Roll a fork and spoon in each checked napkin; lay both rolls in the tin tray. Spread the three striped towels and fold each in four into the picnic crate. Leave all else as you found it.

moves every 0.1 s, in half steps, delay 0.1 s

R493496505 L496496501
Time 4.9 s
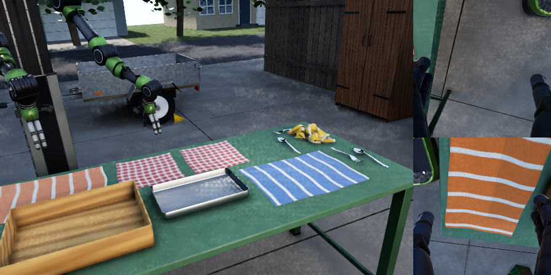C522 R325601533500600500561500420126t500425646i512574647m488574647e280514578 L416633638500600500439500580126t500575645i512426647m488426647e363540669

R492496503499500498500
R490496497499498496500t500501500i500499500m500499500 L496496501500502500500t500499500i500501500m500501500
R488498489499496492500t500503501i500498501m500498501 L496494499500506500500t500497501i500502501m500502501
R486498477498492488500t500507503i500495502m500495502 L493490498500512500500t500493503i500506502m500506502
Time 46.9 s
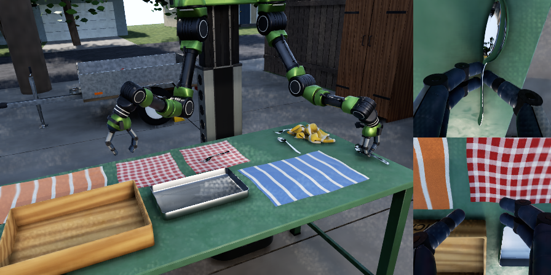C522 R407618537500600500589501546046t500468645i512531647m488531647e461599614 L673651571500600500593500538000t500507644i512493646m488493646e612586639

L501482502
L501482502
L501482502
hold
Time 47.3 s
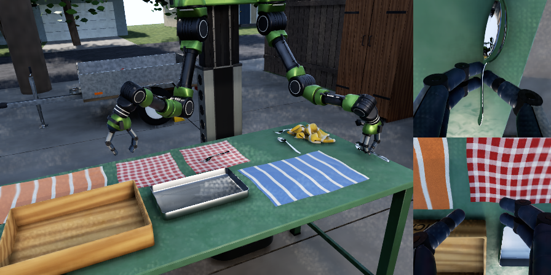C522 R407618537500600500589501546046t500468645i512531647m488531647e461599614 L673648571500600500593500538000t500507644i512493646m488493646e612586639

hold
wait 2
L494494502
L489488504500502500500
L476474504500506500500
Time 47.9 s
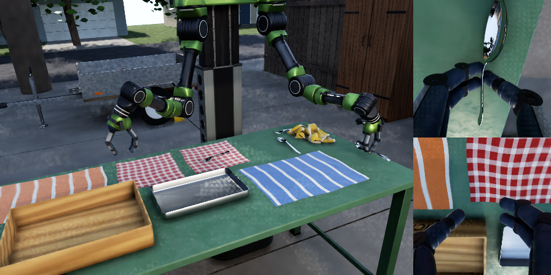C522 R407618537500600500589501546046t500468645i512531647m488531647e461599614 L673647571500600500593500538000t500507644i512493646m488493646e612586639

L462464507500510500500
L445456507500514500500
L431456508500518500500
L417468510500522500500
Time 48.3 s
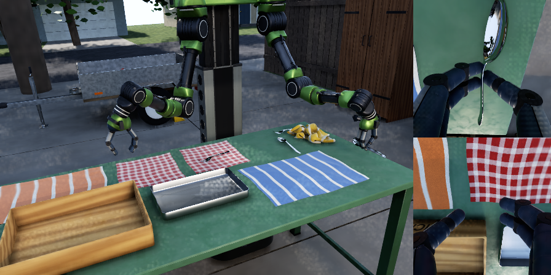C522 R407618537499600500589501546046t500468645i512531647m488531647e461599614 L668642572500600500594500533000t500507644i512493646m488493646e609589642

L405482512501526502500
L396494511501528502500
L391498511501530502500
L388498512503530501500
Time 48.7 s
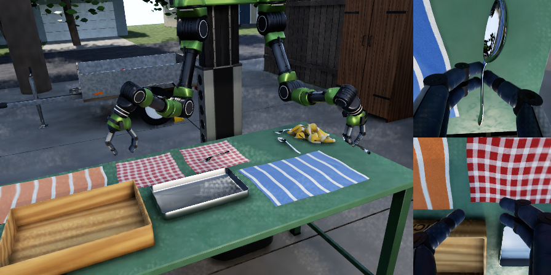C522 R407618537500600500589501546046t500468645i512531647m488531647e461599614 L653638573500600500598500520000t500507644i512493646m488493646e601595648

L386498513503532501500
L384498513503532501500
L382498514501534502500
L380498515501534504500
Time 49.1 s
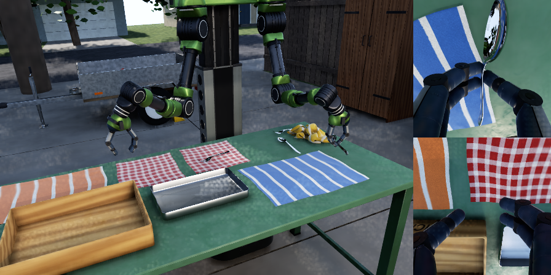C522 R407618537500600500589501546046t500468645i512531647m488531647e461599613 L634638575500600501600500502000t500507644i512493646m488493646e592600655

L378498515503536503500
L378498515503534503500
L376498516503536503500
L376498514501536504500
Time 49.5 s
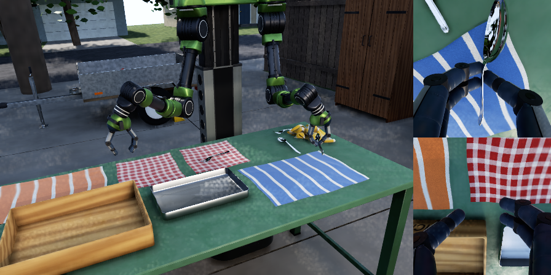C522 R407618537500600500589501546046t500468645i512531647m488531647e461599613 L614638577500600502598501482000t500507644i512493646m488493646e586603662

L376500514504536505500
L376498514504536505500
L376498514504534505500
L376498514502534506500
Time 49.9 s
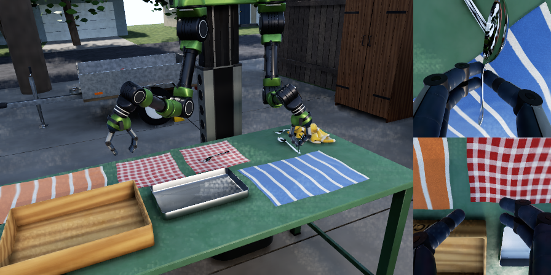C522 R407618537500600500589501546046t500468645i512531647m488531647e461599613 L593638579499600504593503463000t500507644i512493646m488493646e581604667

L376500514502534506500
L376500514504534505500
L376498514504534505500
L378498513504534505500
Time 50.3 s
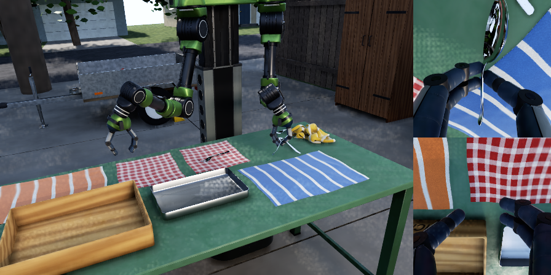C522 R407618537500600500589501546046t500468645i512531647m488531647e461599613 L572638581498600506583505445000t500507644i512493646m488493646e577604669

L382498514502532506500
L384498513502532506500
L386498513505530507500
L386498513505530507500
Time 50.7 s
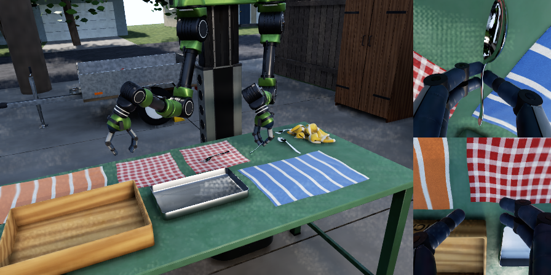C522 R407618537500600500589501546046t500468645i512531647m488531647e461599613 L552638583497600509572508431000t500507644i512493646m488493646e573604668

L389498511505528507500
L391498511503526508500
L393500510503526508500
L391504511505526507500
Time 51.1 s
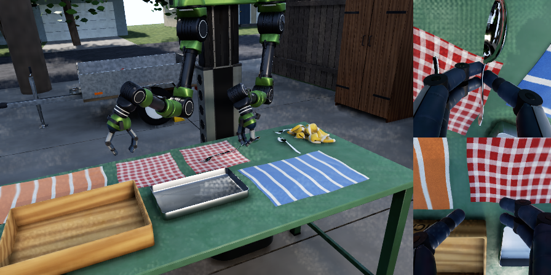C522 R407618537500600500589501546046t500468645i512531647m488531647e461599613 L534638585495599512559512420000t500507644i512493646m488493646e567602665

L389510509505526507500
L389518509507524508500
L393526508507522508500
L412530508507518508500
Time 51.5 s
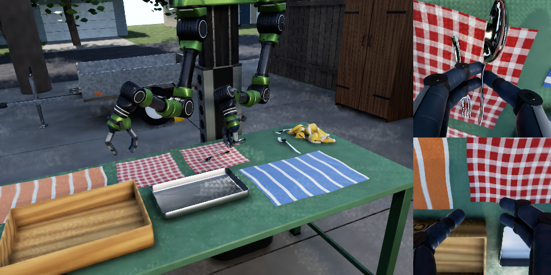C522 R407618537499600500589501546046t500468645i512531647m488531647e461599613 L515639586494599515546516413000t500507644i512493646m488493646e561600661

L434530506505514507500
L463530504t500498500
L484526503
L497524503
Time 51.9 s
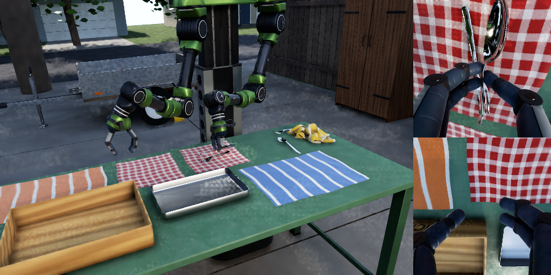C522 R407618537500600500589501546046t500468645i512531647m488531647e461599613 L503644587492598520537521410000t500508645i512493646m488493646e555597658

L501520504t500496499i500503499
L501516504t500496498
L501512502i500503499
L501508502t500496498m500503499
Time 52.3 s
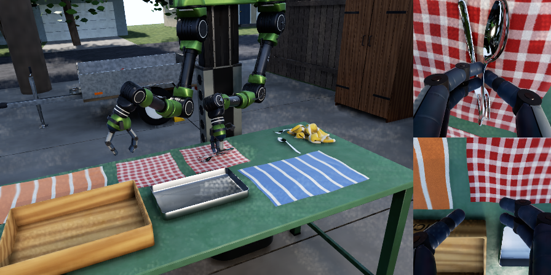C522 R407618537500600500589501546046t500468645i512531647m488531647e461599613 L502648587492598520537521410000t500508645i512494646m488493646e555598658

Lt500496498
Lt500497499
hold
L501500502
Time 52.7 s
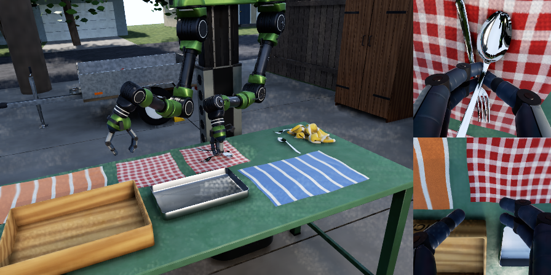C522 R407618537500600500589500546046t500468645i512531647m488531647e461599613 L502650587492598520537521410000t500505644i512495646m488495645e556598658

hold
hold
hold
L502500499492496496500
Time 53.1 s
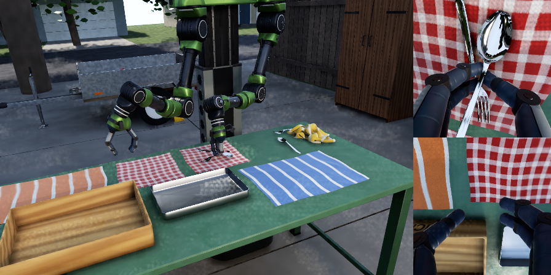C522 R407618537500600500589500546046t500468645i512531647m488531647e461599613 L502650587492598520537521410000t500505644i512495646m488495645e556598658

L503502497485492493500
L505502496480490490500
L504502494480490490500
L505500496485492493500
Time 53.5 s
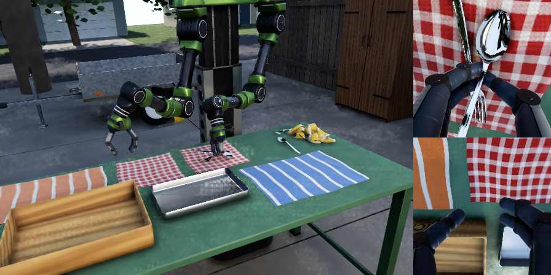C522 R407618537500600500589500546046t500468645i512531647m488531647e461599613 L502650586494599513541514410000t500505644i512495646m488495645e555598660

hold
hold
hold
hold
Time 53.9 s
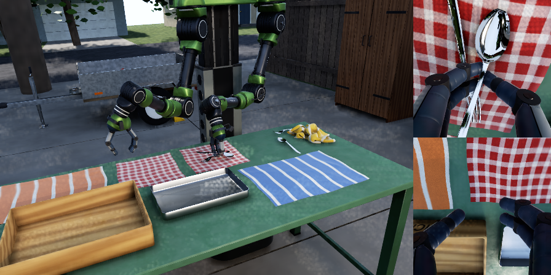C522 R407618537500600500589500546046t500468645i512531647m488531647e461599613 L503650585497600507544507411000t500505644i512495646m488495645e555599661

hold
Lt500502500i500498500m500498500
Lt500510501i500490501m500490501
Lt500515501i500486501m500486501
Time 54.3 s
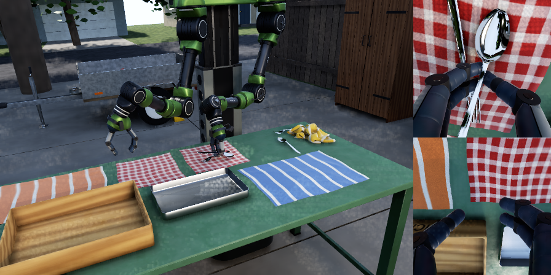C522 R407618537500600500589500546046t500468645i512531647m488531647e461599613 L503650585497600507544507411000t500505644i512495646m488495645e555599661

Lt500513501i500487501m500488501
hold
hold
hold
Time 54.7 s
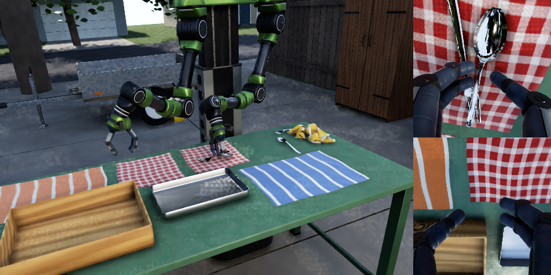C522 R407618537500600500589500546046t500468645i512531647m488531647e461599613 L503650585497600507544507411021t500520645i512481647m488481646e555599661

L501500502m500499500
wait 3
L501490504498502501500t500502500i500499500m500499500
L504484505497504499500t500503500i500497500m500497500
L505478507496504499500
